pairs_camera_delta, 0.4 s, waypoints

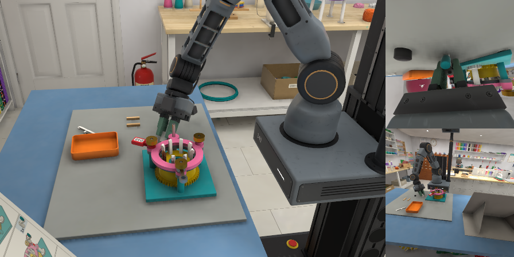R -76 13 1017, -29 96 -7, 91 24 -35, 17. Base. Camera 573, 3 -86 -52

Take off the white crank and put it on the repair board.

position x=+0 y=+1 z=+0 rotation rx=+0.1 ry=+0.1 rz=-0.1 grip=+13
